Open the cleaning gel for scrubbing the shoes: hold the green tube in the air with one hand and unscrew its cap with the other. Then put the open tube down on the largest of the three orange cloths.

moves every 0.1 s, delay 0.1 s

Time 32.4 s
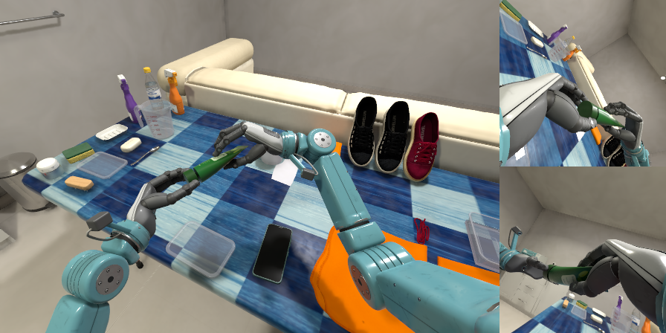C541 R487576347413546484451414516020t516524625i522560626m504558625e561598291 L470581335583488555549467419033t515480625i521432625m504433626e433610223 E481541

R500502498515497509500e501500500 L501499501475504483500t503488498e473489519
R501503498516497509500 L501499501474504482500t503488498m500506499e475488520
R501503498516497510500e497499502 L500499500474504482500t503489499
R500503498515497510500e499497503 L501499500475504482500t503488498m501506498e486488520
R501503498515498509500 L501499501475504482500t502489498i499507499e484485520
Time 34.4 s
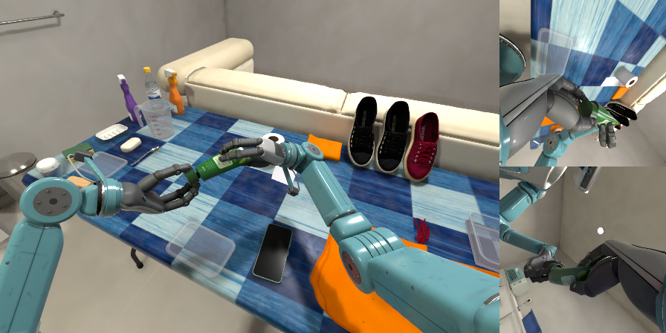C541 R490576347401515495489411456020t515525625i522560626m504558625e558594296 L470581335582487556488401495033t516480625i521431626m504433626e420597244 E481541

hold
R511500498 L490502499
R523501496500500499500 L480504499500501502500
R533502493496500497500 L478506500498503507500t498490498
R538504491491501495500 L480506502497504513500
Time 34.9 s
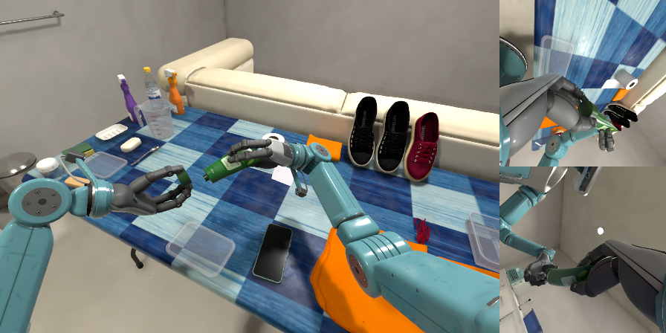C541 R498577345402517495487410458020t514525625i522560626m504559625e564596294 L464582335584491554492400496033t516480625i521432626m504434626e416596244 E481541

R538506490487501493500t504516496 L483506503496505516500
R534506490485501492500 L484506503496506517500
R531507490484501491500 L484507504497506516500
R531508490484501491500e534502481 L484508504497506516500
R533509489484501491500 L486508504496506516500
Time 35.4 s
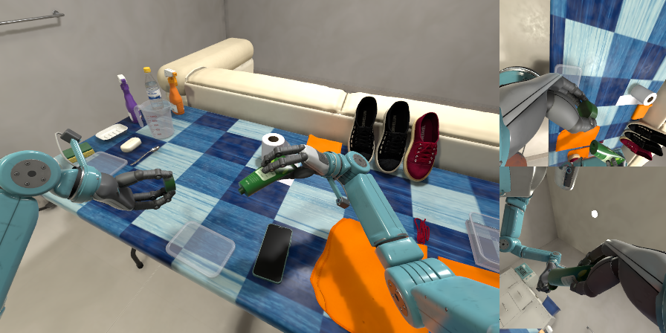C541 R517581339405530491472405484019t514525625i522560626m504559625e581600283 L455587336587520545522402502033t515480624i521432626m504433626e409586251 E481541

R533511488484501491500 L486509505496505517500
R532512488484501491500 L486511506497505517500t501490498
R532513488485501491500 L486512506497505516500
R533514487485501491500 L487512506497506516500
R533515486484501491500 L487513506496506516500
